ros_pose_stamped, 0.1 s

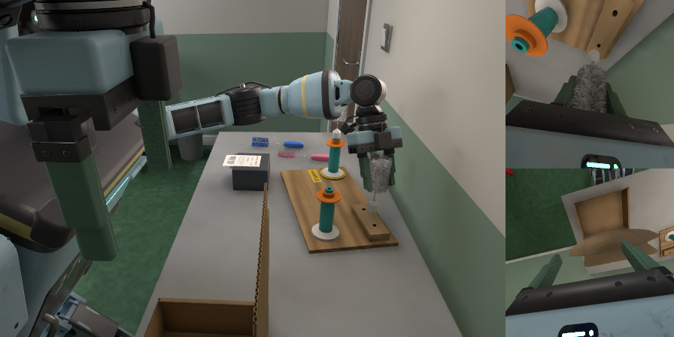R 353 -249 433, 0 0 -100, 0 100 0, 110. L 688 248 162, 15 -40 -91, 94 34 1, 48. Base. Camera 470 -476 576, -9 88 -47, 100 9 -2
right_pose: {position: {x: 0.3533, y: -0.2494, z: 0.4333}, orientation: {x: 0.000, y: 1.000, z: 0.001, w: 0.001}}
right_gripper: {position: 0.1100}
left_pose: {position: {x: 0.6880, y: 0.2482, z: 0.1617}, orientation: {x: 0.560, y: 0.799, z: -0.122, w: 0.180}}
left_gripper: {position: 0.0481}
base: {forward: 0.0000, left: 0.0000, turn_left: 0.000}

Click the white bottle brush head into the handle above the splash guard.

right_pose: {position: {x: 0.3532, y: -0.2491, z: 0.4334}, orientation: {x: 0.000, y: 1.000, z: 0.001, w: 0.001}}
left_pose: {position: {x: 0.6618, y: 0.2458, z: 0.2027}, orientation: {x: 0.601, y: 0.769, z: -0.134, w: 0.174}}
left_gripper: {position: 0.0382}
base: {forward: -0.0001, left: 0.0002, turn_left: 0.000}
